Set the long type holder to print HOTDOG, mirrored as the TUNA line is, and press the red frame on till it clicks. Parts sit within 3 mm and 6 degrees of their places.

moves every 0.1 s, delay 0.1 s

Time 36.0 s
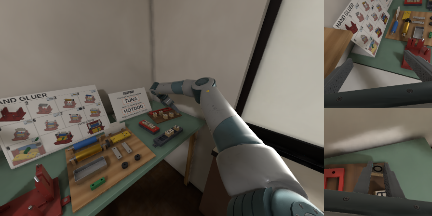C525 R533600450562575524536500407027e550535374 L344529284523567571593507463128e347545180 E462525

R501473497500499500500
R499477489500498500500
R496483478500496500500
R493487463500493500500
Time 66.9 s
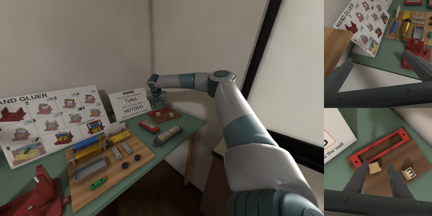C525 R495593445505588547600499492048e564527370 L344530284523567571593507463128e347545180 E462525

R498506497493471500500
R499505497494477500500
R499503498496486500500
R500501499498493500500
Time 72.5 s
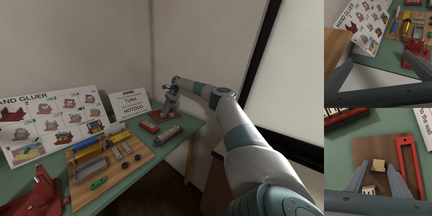C525 R503602440463592490474500597048e571546373 L344530284523567571593507463128e347545180 E462525

R499486499502500494500
R499491499503500488500
R498494498506500479500
R498495498507500473500
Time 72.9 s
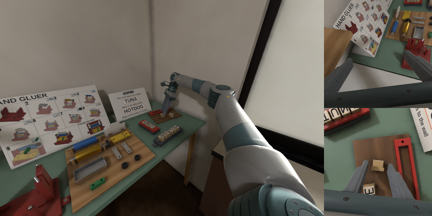C525 R502598440468594492474500597048e568542373 L344529284523567571593507463128e347545180 E462525

R498494498509500469500
R498495499509500468500
R498495499509500467500
R499497499509500467500e440487497
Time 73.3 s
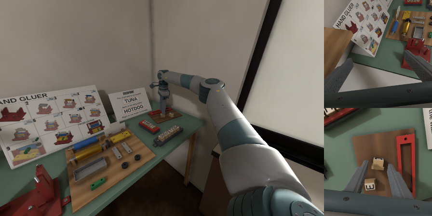C525 R502596440502600501474500596048e555535373 L344530284523567571593507463128e347545180 E462525

R498497498509500467500
R498498498509500468500
R498500498509500468500
R498501499508500469500
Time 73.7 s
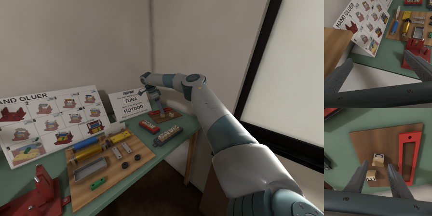C525 R501596439540591511474500597048e535531372 L344530284523567571593507463128e347545180 E462525

R497501499507500473500
R497500498506500478500
R499500498504500487500
R500500499502500494500
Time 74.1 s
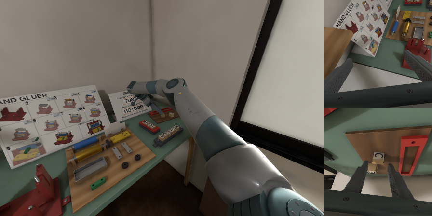C525 R500596439568571518474500597048e517536370 L344530284523567571593507463128e347545180 E462525

hold
R502500499
hold
hold
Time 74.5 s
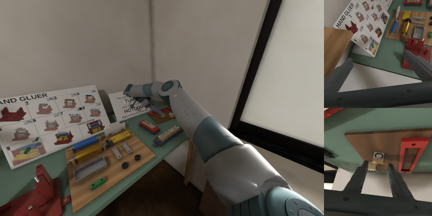C525 R499596439572567519474500597048e514537369 L344530284523567571593507463128e347545180 E462525

R504506500502500494494
R506512501503500490500
R505517501502499490500
R504514500
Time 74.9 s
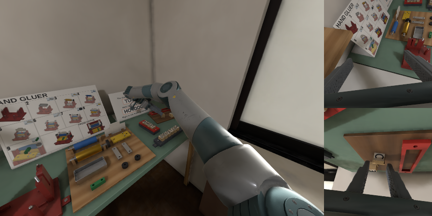C525 R500598439575563520474500597042e512540369 L344530284523567571593507463128e347545180 E462525

R503511499
R502507499
hold
R501502499500500500460
